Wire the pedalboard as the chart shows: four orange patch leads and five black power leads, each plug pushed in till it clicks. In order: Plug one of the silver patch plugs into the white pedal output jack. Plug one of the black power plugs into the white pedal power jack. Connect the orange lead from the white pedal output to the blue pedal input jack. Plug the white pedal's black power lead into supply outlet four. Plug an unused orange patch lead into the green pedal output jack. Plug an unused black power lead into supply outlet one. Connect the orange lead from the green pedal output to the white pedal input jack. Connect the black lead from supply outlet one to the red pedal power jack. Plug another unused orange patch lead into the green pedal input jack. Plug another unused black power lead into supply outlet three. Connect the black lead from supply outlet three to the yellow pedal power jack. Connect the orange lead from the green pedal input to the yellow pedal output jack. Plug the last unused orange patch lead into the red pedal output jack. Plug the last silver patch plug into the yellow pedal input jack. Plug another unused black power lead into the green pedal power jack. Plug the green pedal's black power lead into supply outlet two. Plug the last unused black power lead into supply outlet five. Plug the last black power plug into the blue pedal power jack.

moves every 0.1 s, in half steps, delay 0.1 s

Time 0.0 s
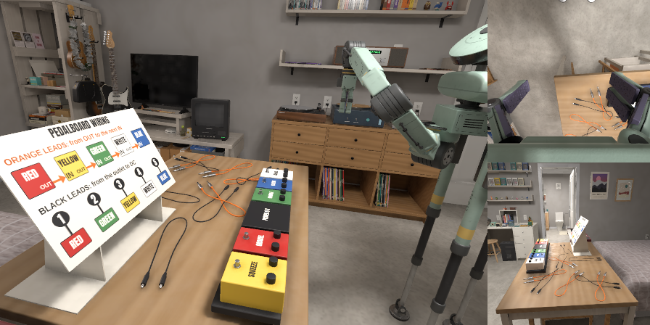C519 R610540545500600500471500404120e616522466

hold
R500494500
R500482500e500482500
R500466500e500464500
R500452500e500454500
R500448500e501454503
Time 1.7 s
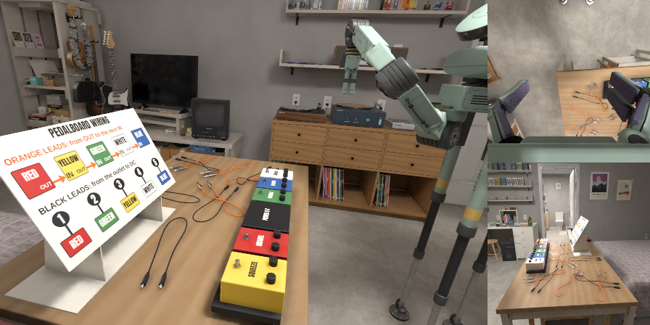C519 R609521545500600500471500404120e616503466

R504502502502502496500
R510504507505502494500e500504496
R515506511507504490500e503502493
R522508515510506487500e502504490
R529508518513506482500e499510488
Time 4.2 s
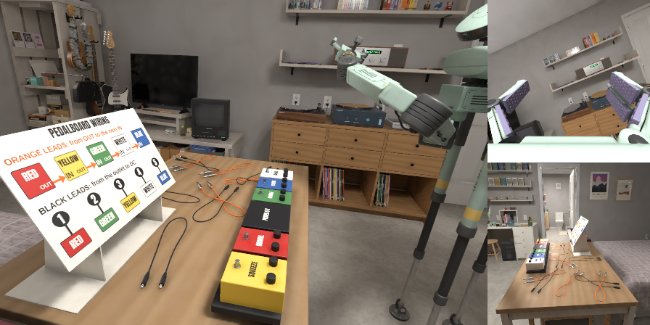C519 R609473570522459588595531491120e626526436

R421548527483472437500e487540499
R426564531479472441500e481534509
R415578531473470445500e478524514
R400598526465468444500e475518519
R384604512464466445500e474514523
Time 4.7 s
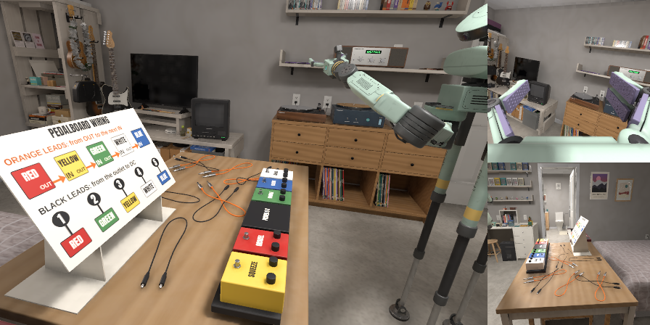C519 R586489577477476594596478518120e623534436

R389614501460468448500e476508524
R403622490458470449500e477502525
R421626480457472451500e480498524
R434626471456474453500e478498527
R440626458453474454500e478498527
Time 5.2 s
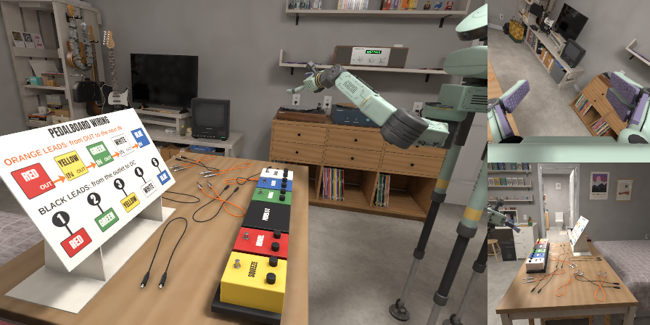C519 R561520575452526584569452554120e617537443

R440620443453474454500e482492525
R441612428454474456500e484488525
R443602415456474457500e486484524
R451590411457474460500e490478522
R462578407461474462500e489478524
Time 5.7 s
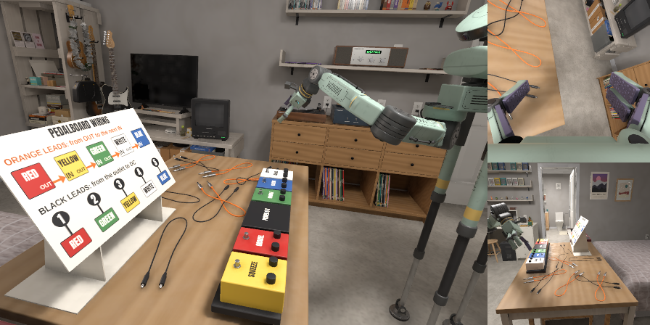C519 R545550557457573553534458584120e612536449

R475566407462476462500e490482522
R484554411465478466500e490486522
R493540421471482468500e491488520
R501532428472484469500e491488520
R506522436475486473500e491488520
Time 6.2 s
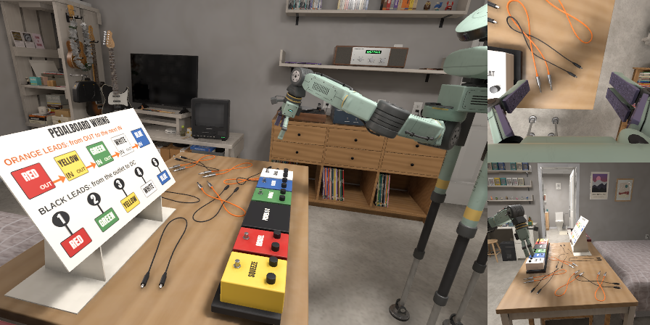C519 R541565534478595521506480598120e610532454

R507516443478488476500
R507510452483490481500
R508506460488492483500
R508504468489494486500
R506502478492496489500
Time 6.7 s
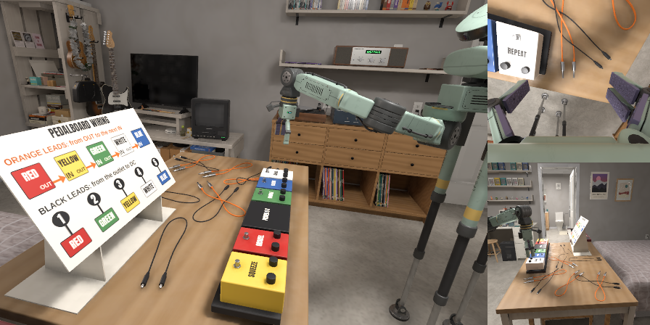C519 R543569520496600504494496600120e608530457

R503500488494498493500
R503500493
R501500498
hold
hold
R500512500
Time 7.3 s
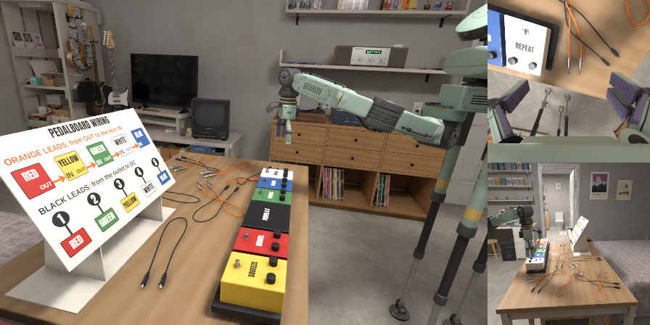C519 R544569518500600500493500600120e608530458

R500528500500500500460
R500550500500498500460
R499566502500498500460
R500576500500500500460e498536490
R500574500500500500460e501532489
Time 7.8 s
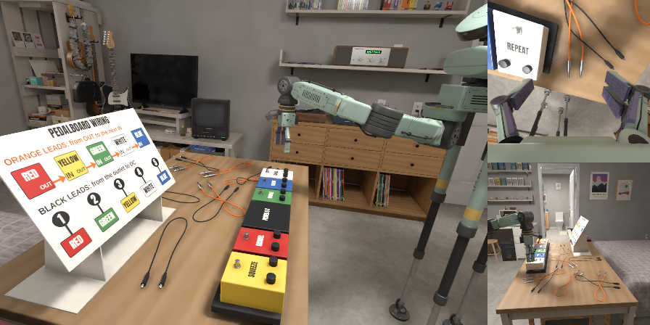C519 R544578518500600500492500600106e608535457

R500558500499500502460e502526490
R500544500499500502460e501524494
R498528499500500500468e498516499
R500516500e501506498
hold
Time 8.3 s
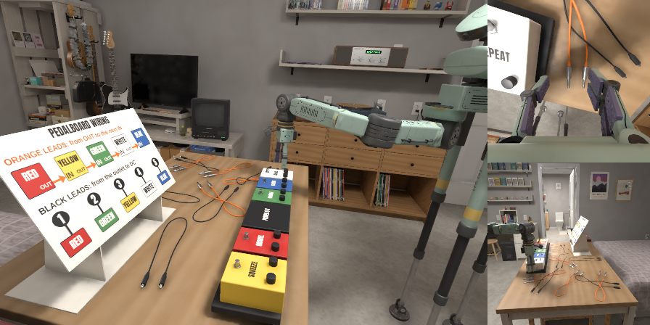C519 R544593518500600500492500600061e607542455

hold
hold
hold
R500508500500502500480
R500516500
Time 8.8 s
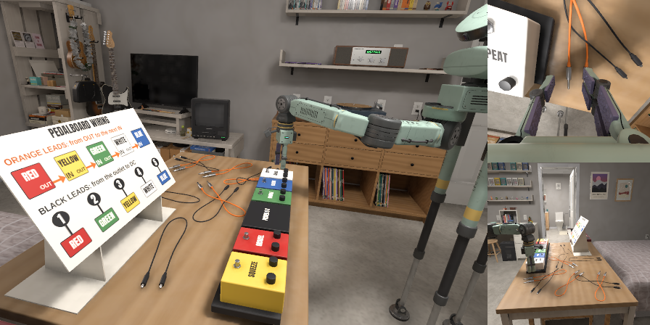C519 R544593518500600500492500600047e608542455

R500534500
R498546499
R500554500
R500552500
R500542500e501518494
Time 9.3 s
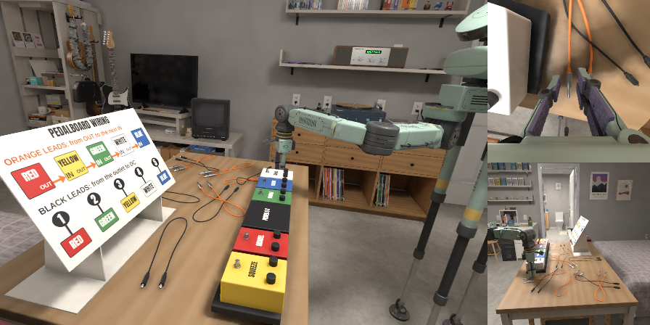C519 R543604518500600500493500600027e607547454

R500532500e502510496
R500518500
hold
hold
R500498500502502501473
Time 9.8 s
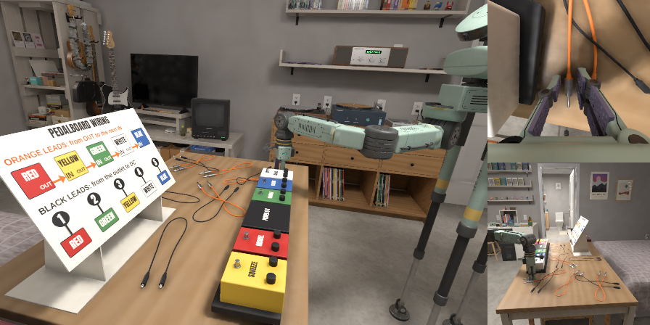C519 R543610518500600500493500600027e607550454

hold
R500500500500500500500
hold
hold
hold
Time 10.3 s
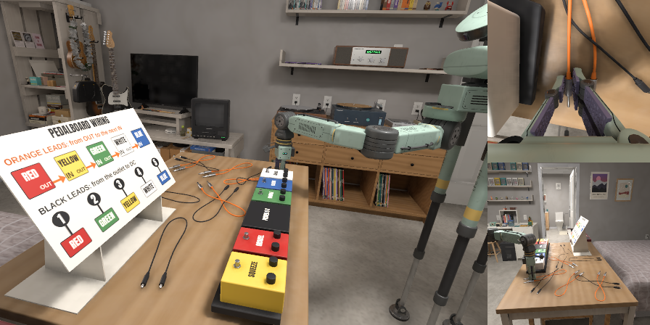C519 R543610518500600500493500600013e608550454

hold
hold
hold
hold
R500490500
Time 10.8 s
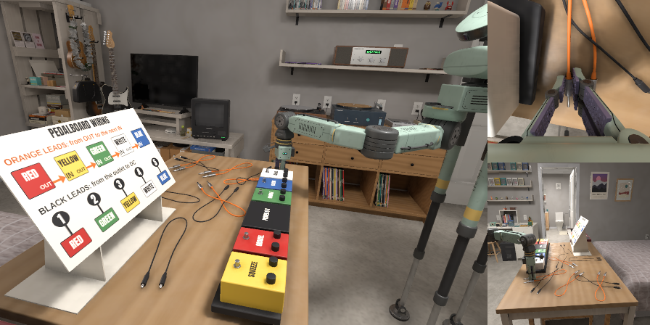C519 R543610518500600500493500600012e608550454

R500476500
R500452500
R502434501500498500500
R507430499500492500500e503460499
R513434500500480500500e507458494
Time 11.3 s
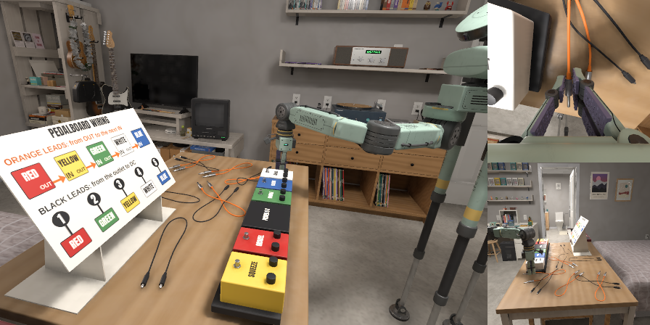C519 R544598518499600500492500600012e608547454

R528452498501462498500
R540470495501444498500
R552488493498428499500e521490470
R559496492498420499500e524488467
R561500493501418498500e527486466
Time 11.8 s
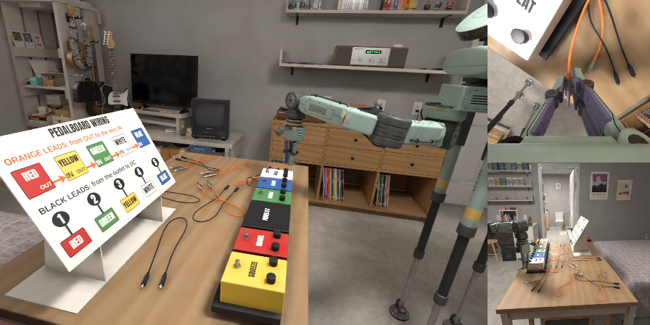C519 R554589517499600500447500585012e611540449

R559500492501418498500
R559500492501416498500
R559500492501416498500e527488471
R559500492501416498500e529482472
R555500491501416498500e527484475
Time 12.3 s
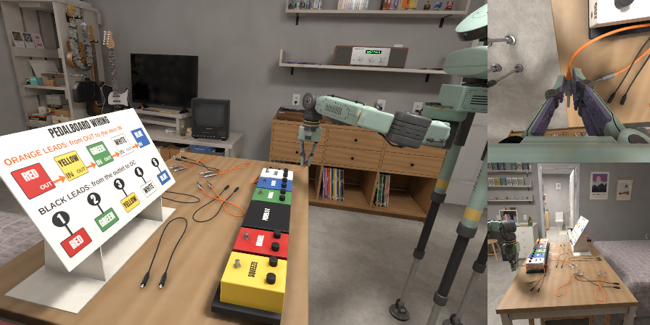C519 R570589515499600500403499524012e619537440

R545500484501416498500e530484474
R531498472501416498500e532482475
R513496462501416498500e531484477
R499494451500416500500e533484476
R489494444500416500500e536482475
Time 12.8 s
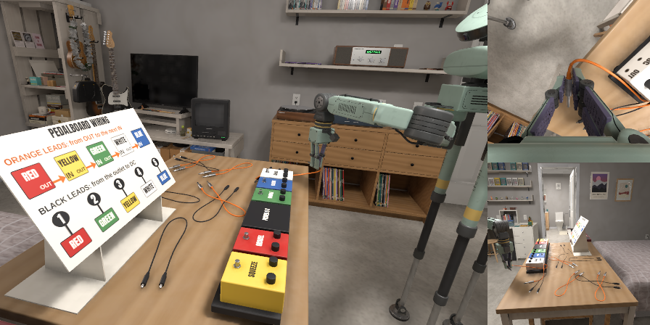C519 R578589508500600500414500449012e627532433

R485496442501416498500e534482479
R484498444501420498500
R484504450498428499500
R482516463497446501500
R480528477497464501500
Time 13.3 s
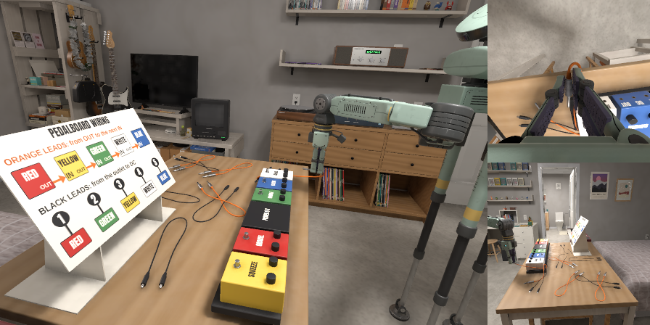C519 R574589494500600500469500405012e636529428

R477538492500482500500e493510501
R478542501500494500500
R483534503
R490522502
hold
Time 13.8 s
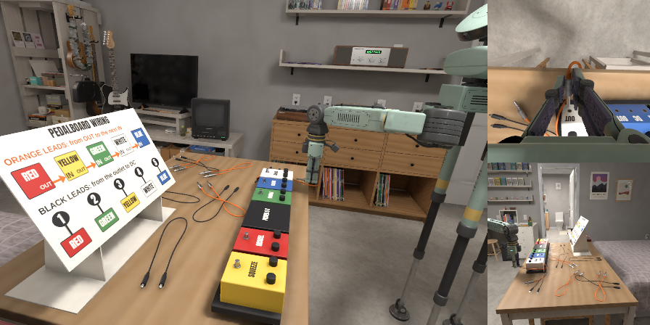C519 R569598492501600500481500402012e633532429

hold
R500500500
hold
hold
hold
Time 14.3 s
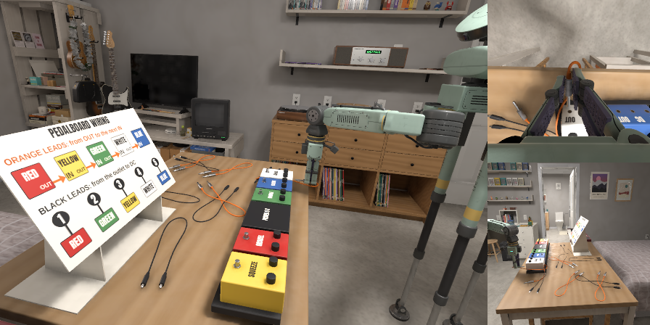C519 R569599492500600500480500402012e633533429

hold
hold
hold
hold
R492500498502498501500
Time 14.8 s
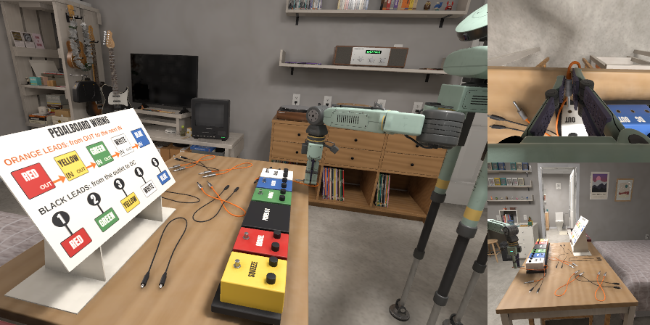C519 R569599492500600500480500402012e633533429

R485498499502496501500
R482498500
R483500503
R480500504
R476500504
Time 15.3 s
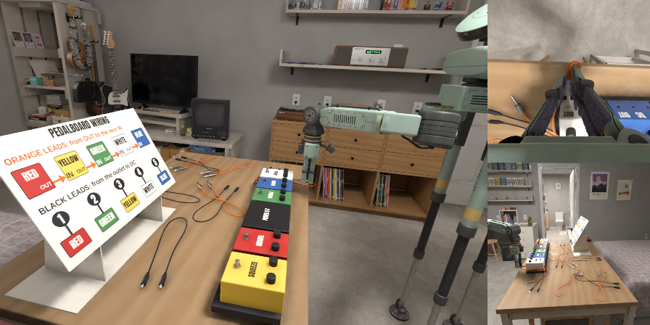C519 R565599492500600500482500402012e631533430

R473500505
R473500505
R471500506e484496515
R469500505
R473500505
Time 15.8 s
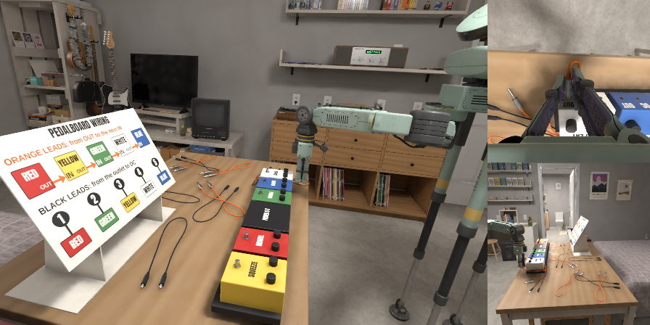C519 R559599493502600500482500402012e627534433

hold
hold
hold
R496500500
R500500500502500505510
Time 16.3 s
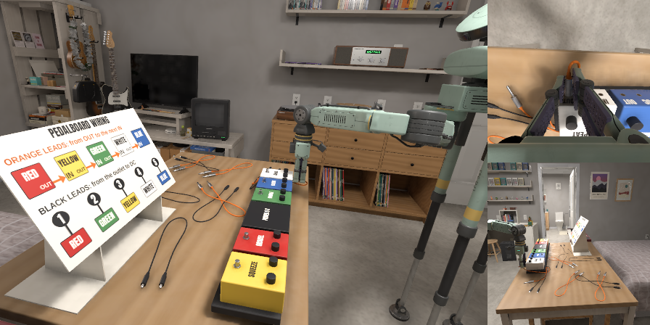C519 R558599494502600500482500402012e625534435

R502500501500500504506
hold
hold
R501498498
R501488498
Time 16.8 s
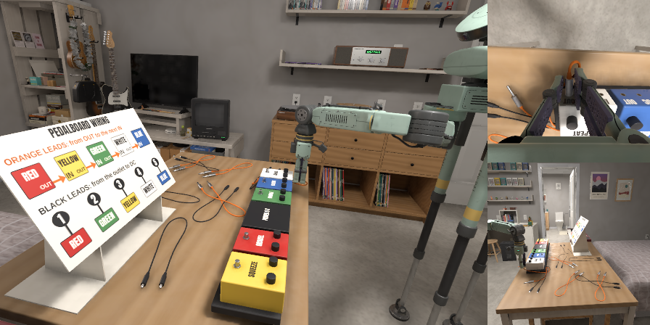C519 R559599494499600500482500402018e626534434

R503476499
R504456500
R506442501500502500500e508470502
R503438512500514500500e500468509
R497448525501528498518e487478518
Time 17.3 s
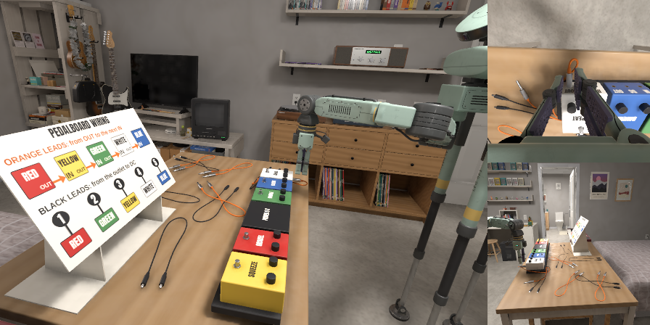C519 R560588494499600500480500402018e628530434

R489466546501548498500e474492527
R482482562500564500500e459502540
R478494574499576502500e451512548
R478498576499578502500e452514550
R477500577500580500500e452514555
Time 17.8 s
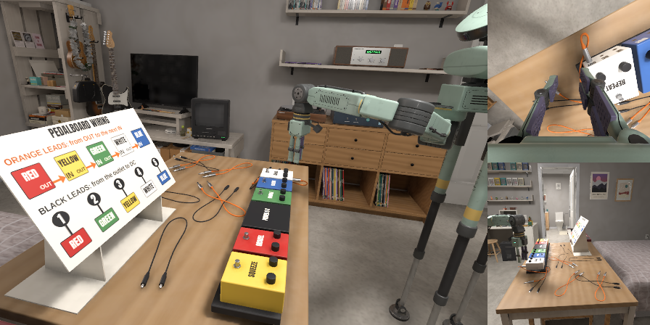C519 R556582509500600501433500426036e620528442

R474500578502582501500e456512557
R474502578502582501500e459512558
R477502577502582501500e459514563
R476500579502584501500e462512566
R474500578501582503500e465512570
